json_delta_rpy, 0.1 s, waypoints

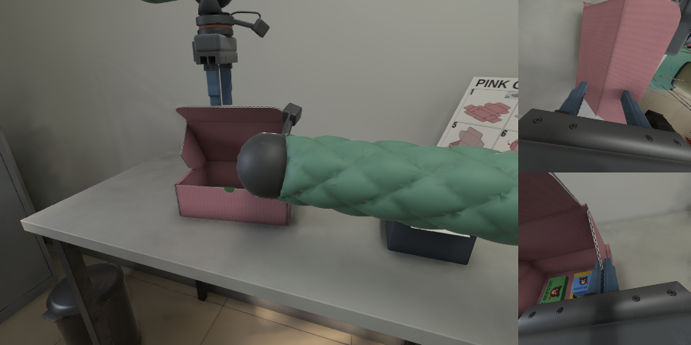R 737 -116 118, 93 8 -35, 8 -100 0, 2. L 746 20 243, 1 0 -100, -100 -8 -1, 60. Base. Camera 225 -213 321, 88 27 -39, 28 -96 -3

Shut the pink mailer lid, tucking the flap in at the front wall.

{"right": {"position": {"x": 0.8, "y": -0.3, "z": 1.0}, "rotation": {"roll": 0.5, "pitch": 0.5, "yaw": -0.7}, "grip": 0.00}, "left": {"position": {"x": -15.1, "y": -0.6, "z": -36.6}, "rotation": {"roll": 0.0, "pitch": 0.1, "yaw": 0.0}, "grip": 0.55}}
